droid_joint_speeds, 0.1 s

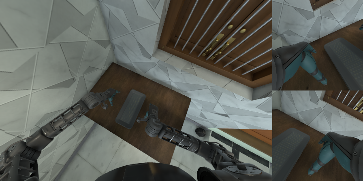R joints -5 33 -55 131 -24 -92 94, 316 -107 900, 10 16 -98, 85 -52 1, 70, tips 15 -12 123, 16 103 125, 7 43 74, -10 40 66. L joints 23 53 -53 116 45 -47 26, 438 134 913, -11 -17 -98, -86 52 0, 72, tips 15 13 123, 15 -106 124, 7 -44 74, -10 -41 66. Torso joints 467. Base. Head -6 69. Camera 216 -6 1605, 36 -4 -93, -10 -99 0

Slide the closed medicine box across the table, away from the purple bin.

[-0.06, 0.18, 0.16, 0.23, 0.14, -0.05, -0.06, 0.27, 0.000, 0.000, 0.000, 0.000, 0.000, 0.000, 0.000, 0.000, 0.000, 0.000, 0.000, 0.000, 0.10, 0.12, 0.08, 0.04, 0.26, -0.06, -0.11, 0.25, 0.000, 0.000, 0.000, 0.000, 0.000, 0.000, 0.000, 0.000, 0.000, 0.000, 0.000, 0.000, 0.000, 0.000, 0.000, 0.00, 0.00, 0.00]
